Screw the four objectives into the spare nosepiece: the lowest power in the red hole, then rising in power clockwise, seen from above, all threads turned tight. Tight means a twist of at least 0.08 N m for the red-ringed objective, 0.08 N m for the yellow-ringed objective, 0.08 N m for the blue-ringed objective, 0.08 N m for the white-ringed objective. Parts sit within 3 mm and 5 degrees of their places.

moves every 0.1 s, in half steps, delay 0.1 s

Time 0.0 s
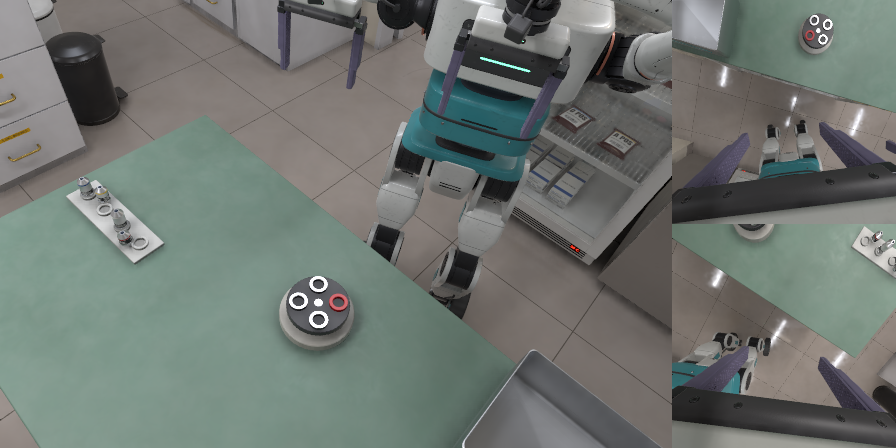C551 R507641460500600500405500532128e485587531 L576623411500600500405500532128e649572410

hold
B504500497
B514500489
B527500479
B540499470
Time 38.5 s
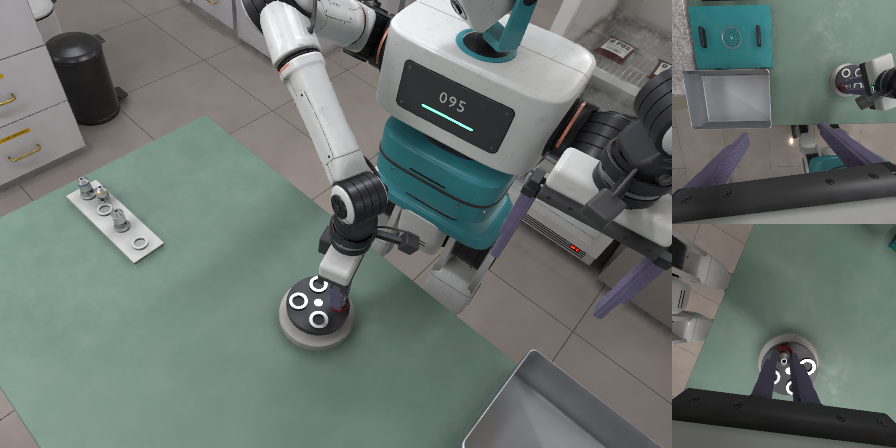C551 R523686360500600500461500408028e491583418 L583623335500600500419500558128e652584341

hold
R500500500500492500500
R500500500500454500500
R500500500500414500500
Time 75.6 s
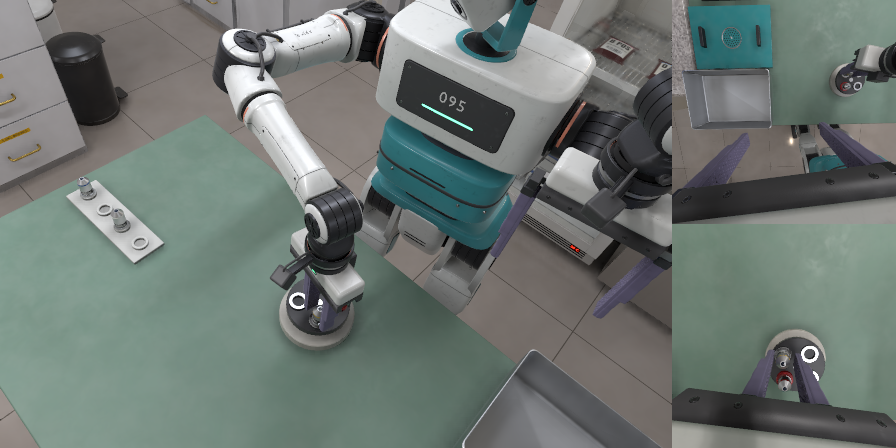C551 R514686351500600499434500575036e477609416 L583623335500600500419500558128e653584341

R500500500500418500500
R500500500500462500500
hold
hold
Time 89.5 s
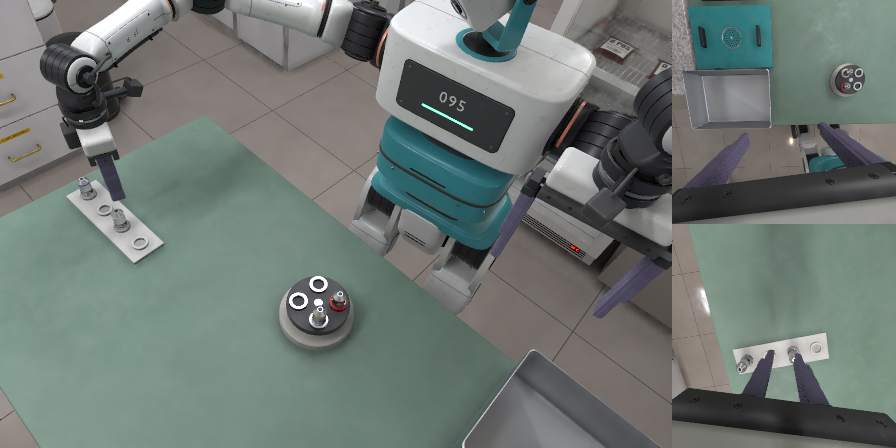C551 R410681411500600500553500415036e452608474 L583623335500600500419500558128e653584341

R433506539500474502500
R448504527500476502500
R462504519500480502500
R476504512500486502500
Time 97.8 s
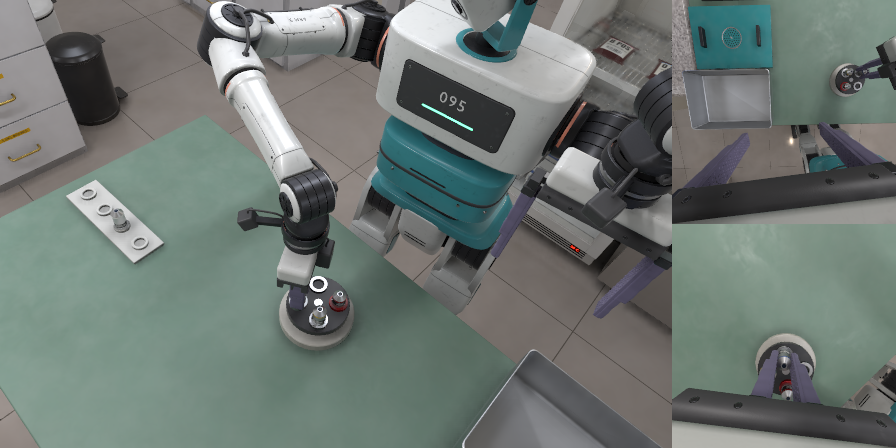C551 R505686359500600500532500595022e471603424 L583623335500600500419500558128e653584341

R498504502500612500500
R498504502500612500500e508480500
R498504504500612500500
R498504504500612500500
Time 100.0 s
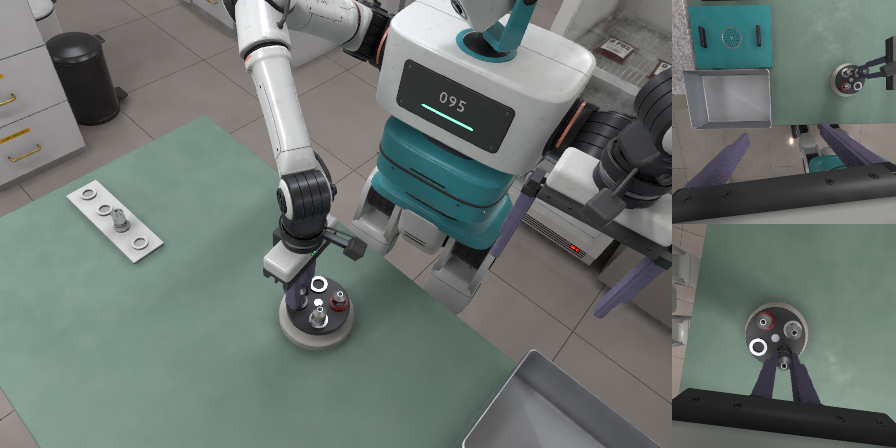C551 R505686359500600500445500417022e483585423 L583623335500600500419500558128e652584341

hold
hold
R500498500500498500500
R500496500500484500500
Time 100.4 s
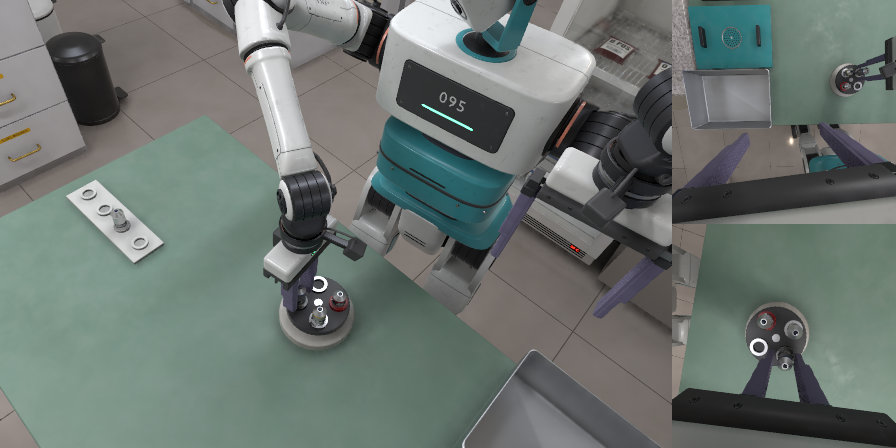C551 R505687360500600500445500417036e483585423 L583623335500600500419500558128e652584341

R502496498500466500500
R502498498500436500500
R500498498500408500500
R500500500500398500500
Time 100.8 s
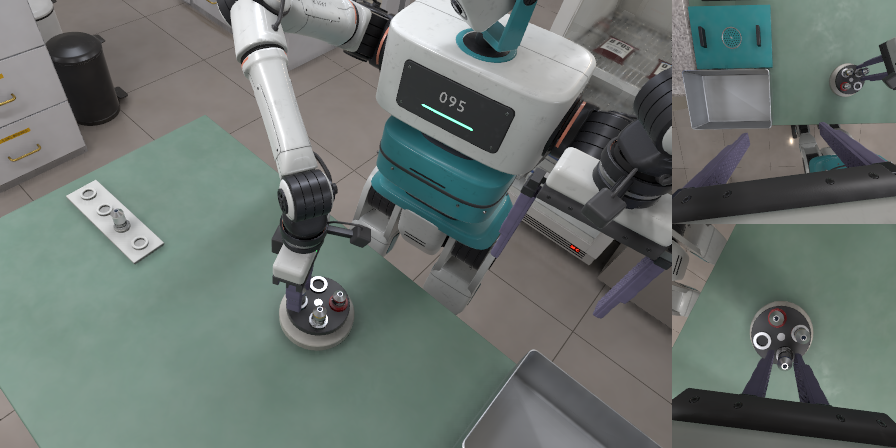C551 R505686359500600500480500402036e481586423 L583623335500600500419500558128e653584341

R500500500500396500500
R500502500500394500500
R500502500500394500500
R500500500500396500500
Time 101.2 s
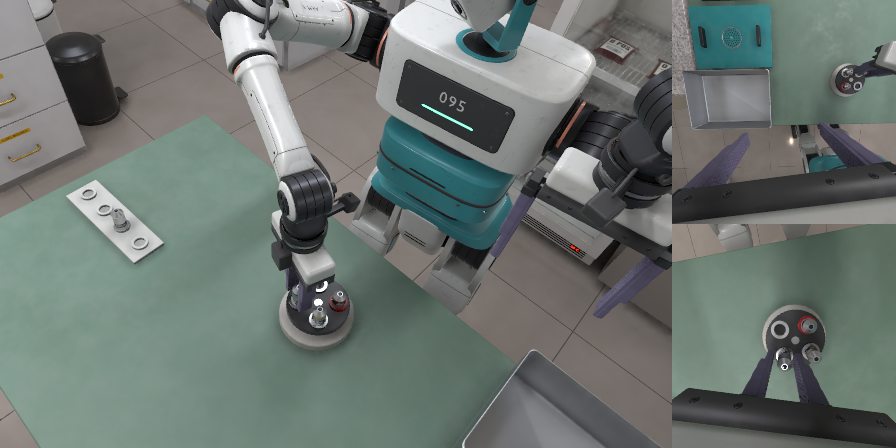C551 R505686359500600500557500418036e477592424 L583623335500600500419500558128e653584341

R500500500500396500500e490514502
R500500500500396500500
R500500500500394500500
R500502502500394500500
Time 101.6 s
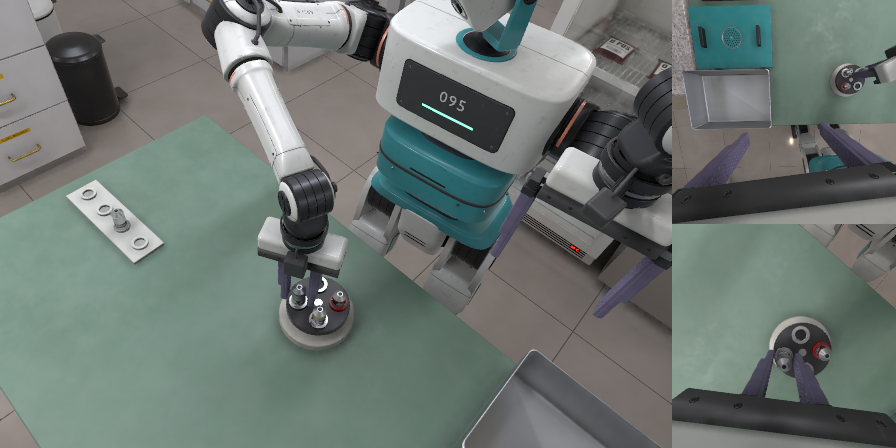C551 R505686359500600500599500485036e474596424 L583623335500600500419500558128e653584341

R500500500500396500500
R500500500500396500500
R500500500500396500500e494512502
R500500500500394500500
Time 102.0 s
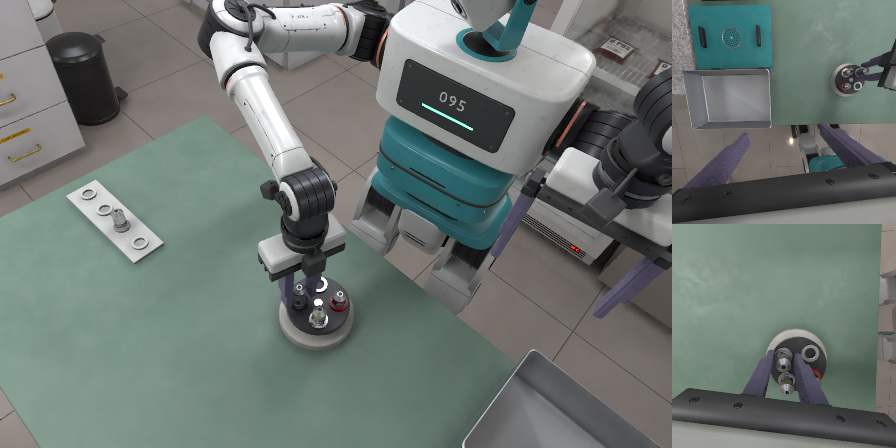C551 R505686360499600500579501561036e472601425 L583623335500600500419500558128e653584341

R500500500500394500500
R500500500502396500500
R500500500502396500500e498510498
R500500498500396500500
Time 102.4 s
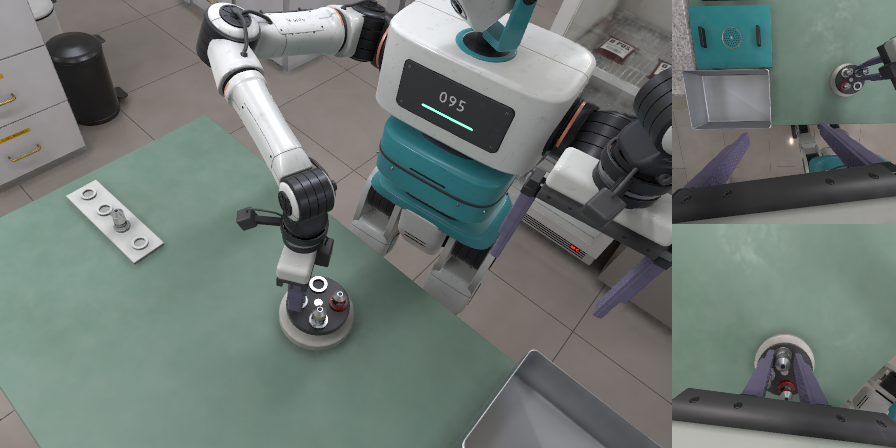C551 R505686360500600500510500599036e471604425 L583623335500600500419500558128e653584341

R500500500500394500500
R500502502502394500500
R500500500500396500500
R500500500500396500500e498508500
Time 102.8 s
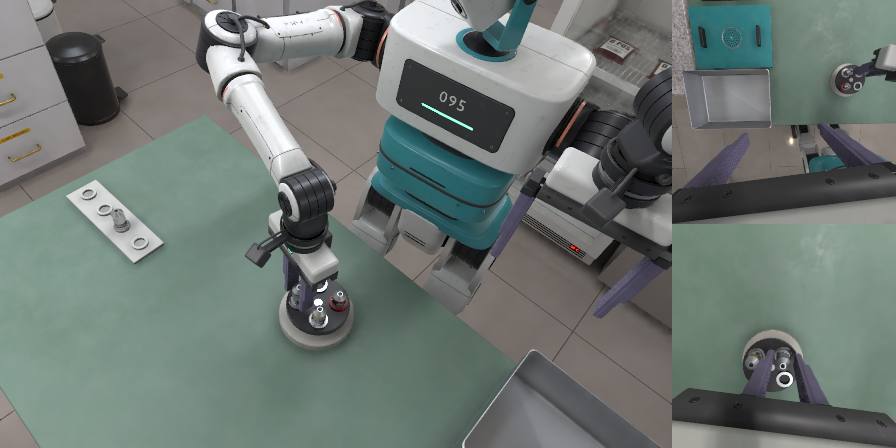C551 R505686360500600500427500569036e469608425 L583623335500600500419500558128e653584341

R500500500500402500500
R500500498500440500500
R500500500500480500500
hold
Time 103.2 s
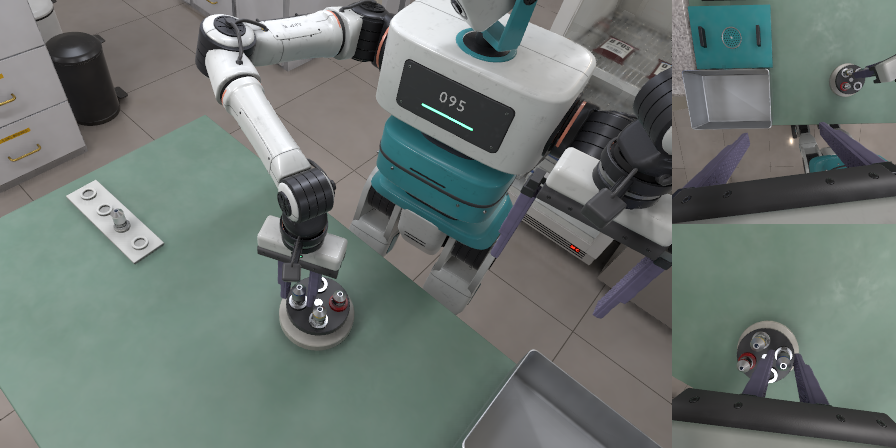C551 R505686359500600500404500528036e469609425 L583623335500600500419500558128e653584341

R500500500
R500500500500502500464
R500500500
hold
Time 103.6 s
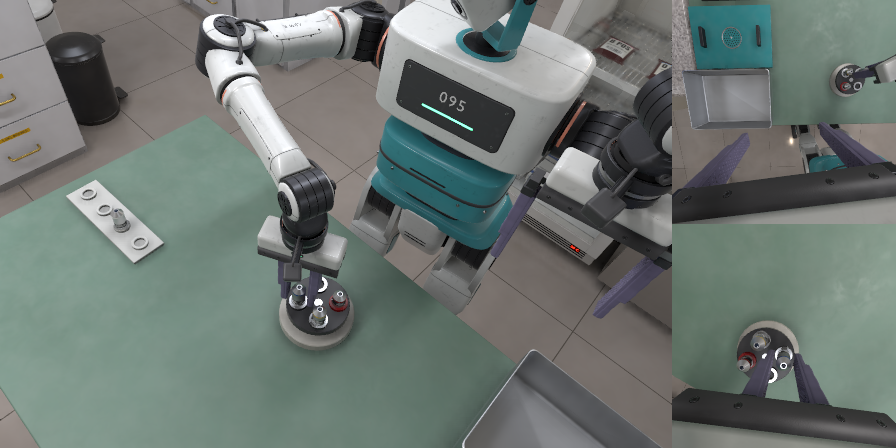C551 R505686360500600500404500528036e469609425 L583623335500600500419500558128e653584341

hold
hold
hold
R498500500500506500500
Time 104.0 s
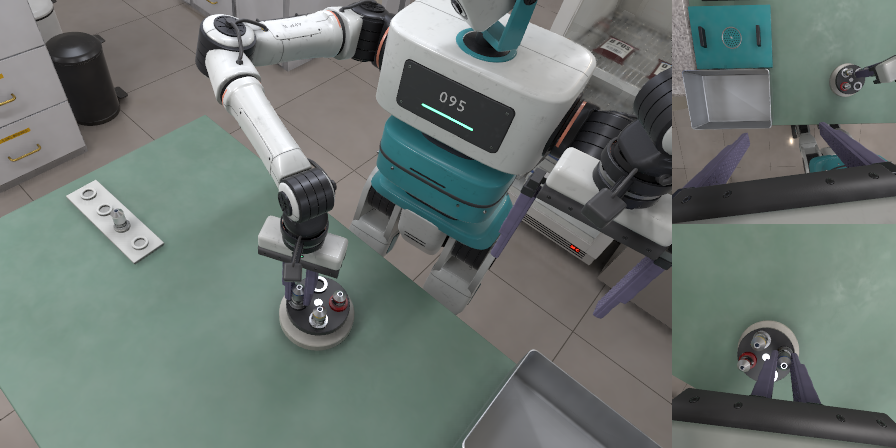C551 R505686360500600500404500528022e469609425 L583623335500600500419500558128e653584341

R498500500500546500500
R498500500500588500500e504484500
R498500500500606500500
R498500500500610500500
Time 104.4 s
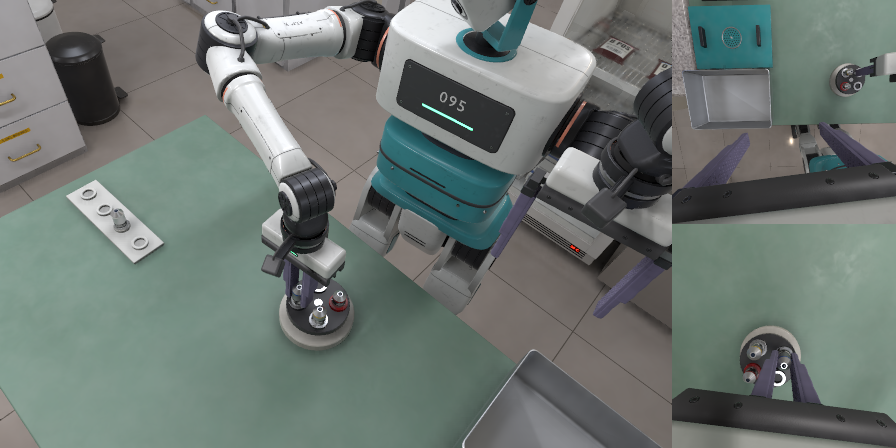C551 R505686359500600500426500567022e470607425 L583623335500600500419500558128e653584341

R498500500500610500500
R498500502500608500500
R496500502500608500500
R496500502500610500500e506482500
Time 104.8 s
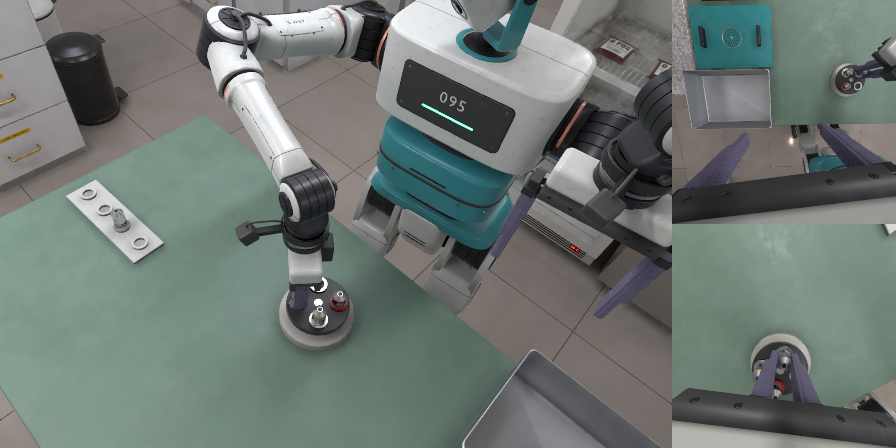C551 R505686359500600500500500600022e470605425 L583623335500600500419500558128e653584341

R496500502500610500500
R496500504500610500500
R498500504500610500500
R498500504500610500500e508480500
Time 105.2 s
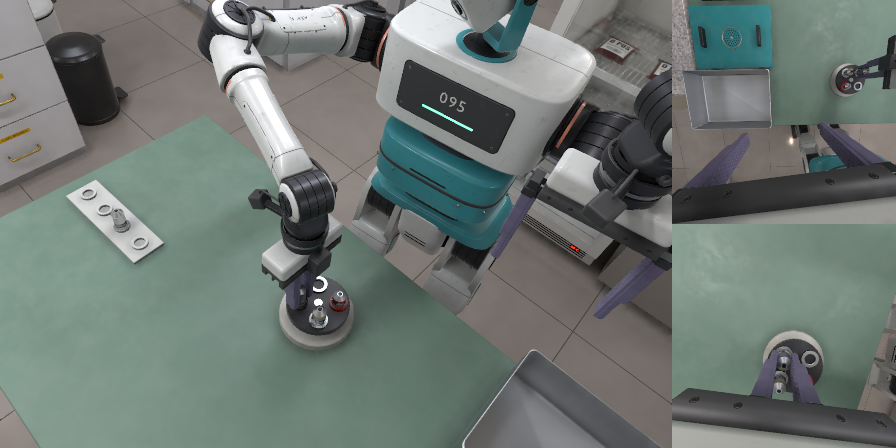C551 R505686359500600500581500559022e472601424 L583623335500600500419500558128e652584341

R498500504500608500500
R498500504500608500500
R498500504500610500500
R498500506500610500500e512476498
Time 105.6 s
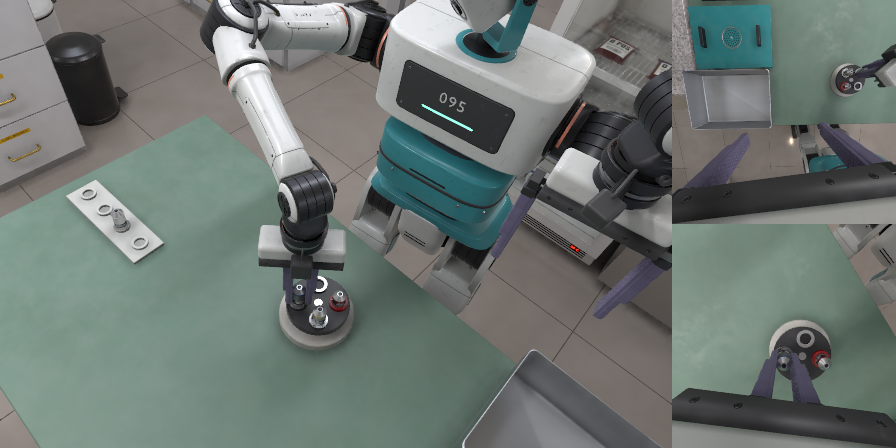C551 R505686359500600500600500490022e473598424 L583623335500600500419500558128e652584341

R500500506500608500500
R500500504500608500500
R500500504500610500500
R500500504500610500500
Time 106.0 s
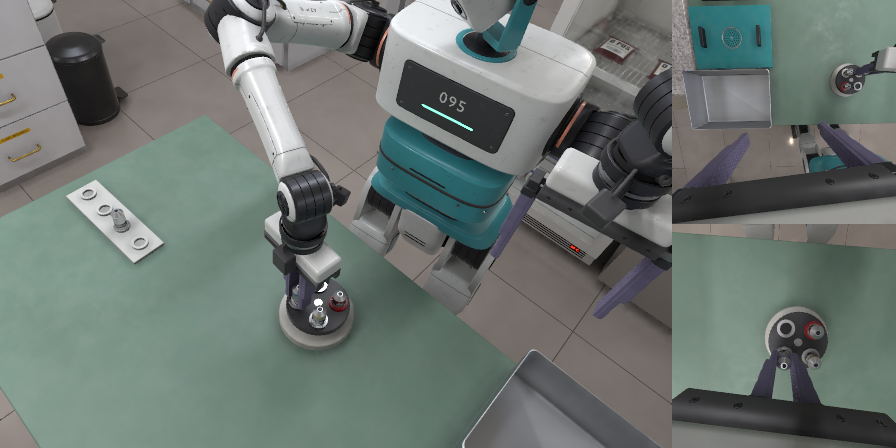C551 R505686359500600500559500420022e476593424 L583623335500600500419500558128e652584341

R500500504500610500500
R502500504500608500500e522472496
R502500504500608500500
R502500502500602500500
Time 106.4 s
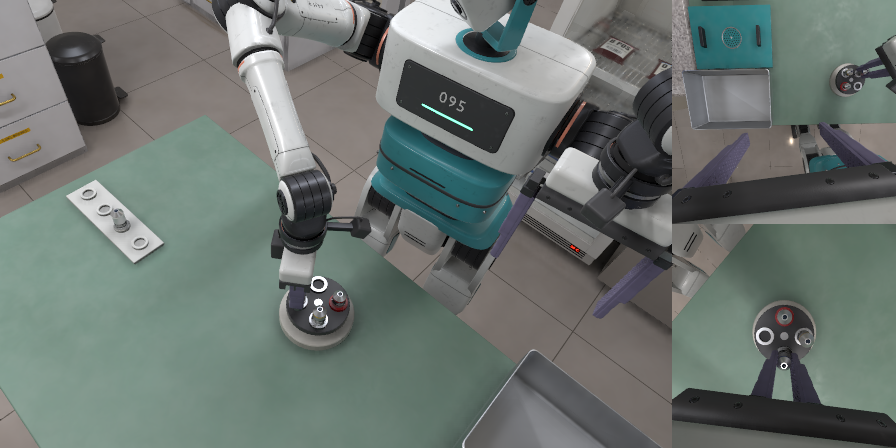C551 R505686359500600500480500402022e480588423 L583623335500600500419500558128e652584341

R502500502500562500500
R500500502500520500500
hold
hold
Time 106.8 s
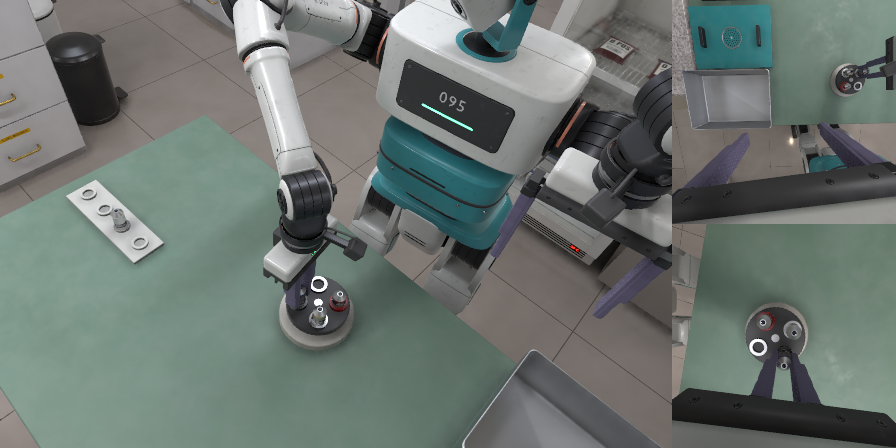C551 R505686359500600500444500417022e482585423 L583623335500600500419500558128e653584341

R500500502500500500514
hold
hold
hold
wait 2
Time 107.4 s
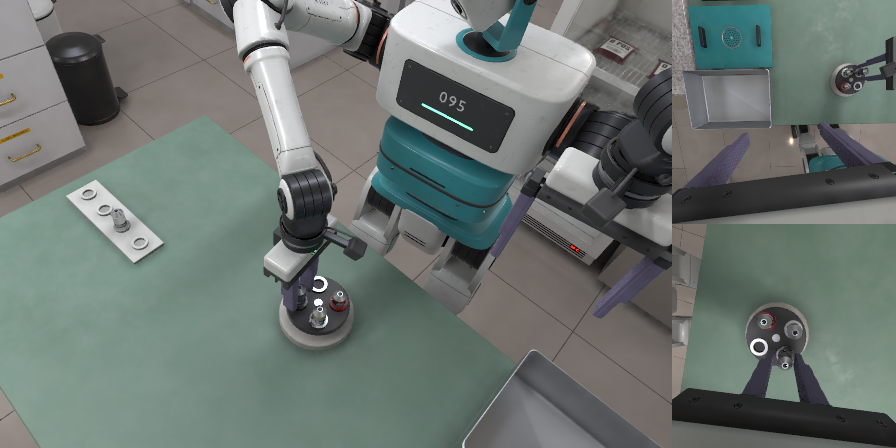C551 R505686360500600500444500417036e482585423 L583623335500600500419500558128e653584341

R500498498500474500500
R500498498500430500500
R500502500500402500500
R500502500500394500500
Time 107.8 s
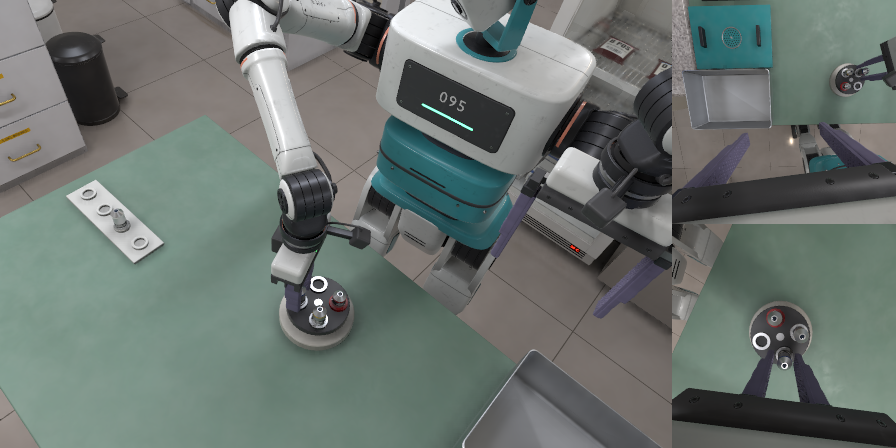C551 R505686359500600500477500403036e481587423 L583623335500600500419500558128e653584341

R502500500500392500500
R500500500500392500500
R500500500500392500500
R500500500500392500500e490516502
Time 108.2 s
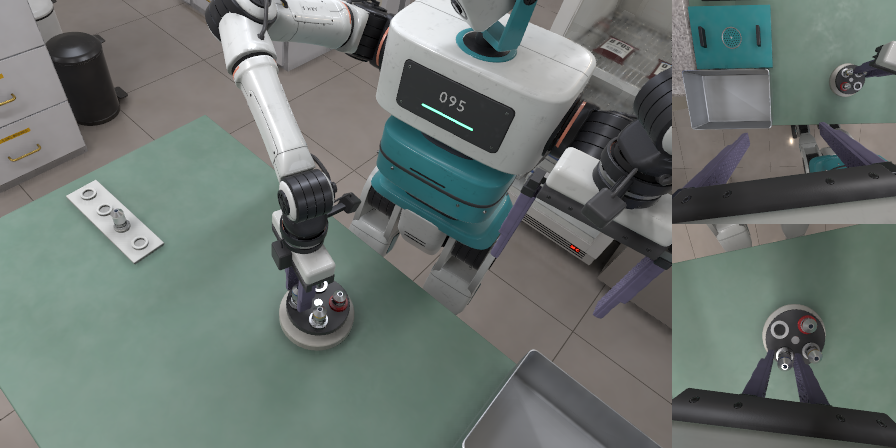C551 R505686360500600500556500417036e476593424 L583623335500600500419500558128e653584341

R500500500500392500500
R502500500500392500500
R500500500500392500500
R498500500500392500500
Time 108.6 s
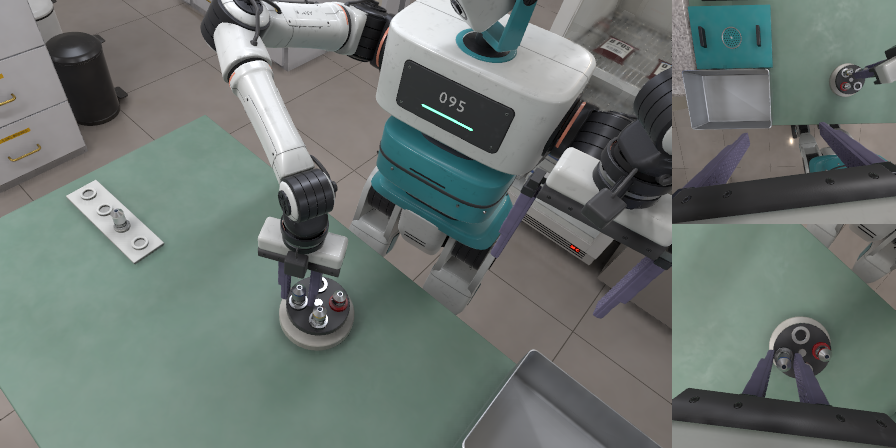C551 R505686359500600500599500486036e474597424 L583623335500600500419500558128e653584341

R500500500500392500500e494514500
R500502500500392500500
R502500500500392500500
R500500500502392500500
